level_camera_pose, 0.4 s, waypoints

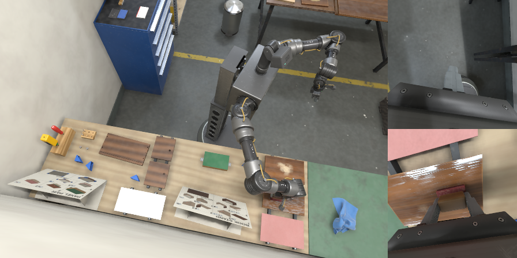R 539 1451 175, 1 100 0, -98 1 18, 56. L 887 1377 832, 29 94 -18, -51 0 -86, 0. Base. Camera 1518, 1 92 40, 100 -1 0
R635863294501600500402501518056 L722844458529594482449500414000 B500500500

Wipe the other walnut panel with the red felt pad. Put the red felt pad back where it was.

R640864301500600500402500518047 L722844458529594483449500414000
